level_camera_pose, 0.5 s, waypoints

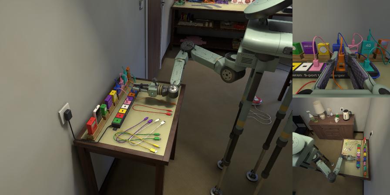R -69 781 1194, -97 4 25, 25 1 97, 16. Base. Camera 872, 0 58 81, 100 0 0
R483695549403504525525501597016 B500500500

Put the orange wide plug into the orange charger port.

R479699550403503525525501597000
